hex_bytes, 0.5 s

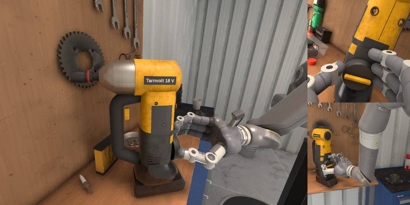R 82 208 328, -98 0 -22, -21 -30 93, 50, tips 0 -39 175, 30 26 176, 0 34 178, -30 40 178. Camera 366, 1 30 95, 100 -4 0

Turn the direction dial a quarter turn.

7F479E7FC8027FD38CC57800800800800800800800800800800800800
